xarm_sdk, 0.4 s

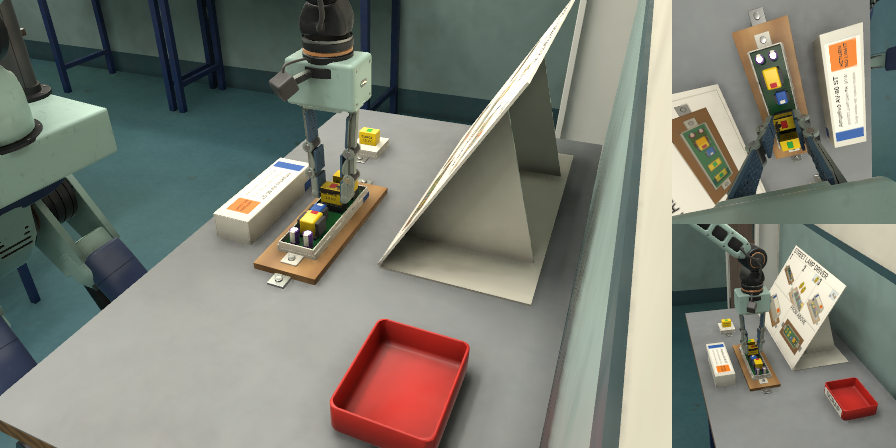R 519 192 859, 0 0 -100, -99 -11 0, 31. Camera 906 -416 1258, -45 71 -54, 86 52 -3
arm.set_servo_cartesian([519.2, 192.1, 859.4, -180.0, -0.1, -83.8])
arm.set_gripper_position(189)

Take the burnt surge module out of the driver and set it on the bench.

arm.set_servo_cartesian([511.8, 200.9, 899.6, -179.9, -1.0, -83.9])
arm.set_gripper_position(103)
